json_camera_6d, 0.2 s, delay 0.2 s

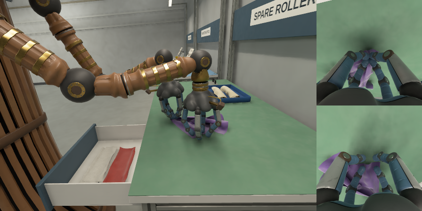R 175 110 671, 9 95 30, -92 -4 39, 40, tips 0 -28 179, 28 0 179, 2 32 179, -31 -1 179. L 84 50 820, 21 93 31, -53 -16 83, 6, tips 0 14 177, 12 -1 177, 0 -12 177, -10 1 176. Base. Camera 1186, -7 -94 -34
{"right": {"position": [0.175, 0.110, 0.671], "rotation": [-0.383, 0.313, -0.869, -0.920, -0.040, 0.391], "gripper": 0.040, "thumb": [0.000, -0.028, 0.179], "index": [0.028, 0.000, 0.179], "middle": [0.002, 0.032, 0.179], "ring": [-0.031, -0.001, 0.179]}, "left": {"position": [0.084, 0.050, 0.820], "rotation": [-0.824, 0.338, -0.456, -0.528, -0.162, 0.834], "gripper": 0.006, "thumb": [0.000, 0.014, 0.177], "index": [0.012, -0.001, 0.177], "middle": [0.000, -0.012, 0.177], "ring": [-0.010, 0.001, 0.176]}, "base": [0.000, 0.000, 0.000]}

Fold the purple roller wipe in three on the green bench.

{"right": {"position": [0.174, 0.111, 0.673], "rotation": [-0.384, 0.312, -0.869, -0.919, -0.038, 0.392], "gripper": 0.025, "thumb": [0.000, -0.021, 0.179], "index": [0.021, 0.000, 0.179], "middle": [0.000, 0.023, 0.179], "ring": [-0.022, 0.000, 0.179]}, "left": {"position": [0.084, 0.050, 0.820], "rotation": [-0.824, 0.338, -0.455, -0.528, -0.162, 0.834], "gripper": 0.000, "thumb": [0.000, 0.011, 0.176], "index": [0.008, 0.000, 0.174], "middle": [0.000, -0.008, 0.175], "ring": [-0.008, 0.000, 0.175]}, "base": [0.000, 0.000, 0.000]}
